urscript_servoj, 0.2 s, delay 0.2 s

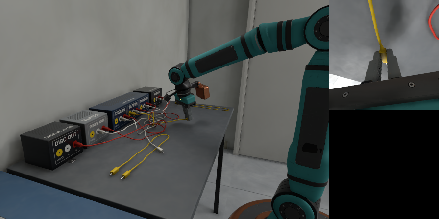R joints 24 -4 117 -14 73 118, 501 -255 842, -19 -17 -97, 68 -74 0, 12. Camera 361 769 1198, 24 -93 -29, -97 -25 1
servoj([0.4234, -0.0688, 2.0483, -0.2471, 1.2701, 2.0634])
rq_move(227)

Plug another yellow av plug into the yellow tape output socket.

servoj([0.4772, -0.0311, 1.9277, -0.2675, 1.2084, 1.4792])
rq_move(255)
